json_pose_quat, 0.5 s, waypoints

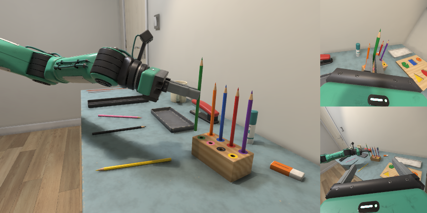R 507 -474 1104, 73 65 -22, 65 -76 -7, 110. L 786 -99 942, 84 -46 -27, -48 -88 1, 7. Camera 552 -485 1050, 34 89 -30, 93 -36 0
{"right": {"position": [0.507, -0.474, 1.104], "rotation": [0.244, -0.739, -0.251, -0.576], "gripper": 0.110}, "left": {"position": [0.786, -0.099, 0.942], "rotation": [0.154, 0.772, -0.194, 0.585], "gripper": 0.007}}

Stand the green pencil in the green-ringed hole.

{"right": {"position": [0.508, -0.473, 1.104]}, "left": {"position": [0.796, -0.106, 0.933], "rotation": [0.152, 0.769, -0.193, 0.590], "gripper": 0.000}}
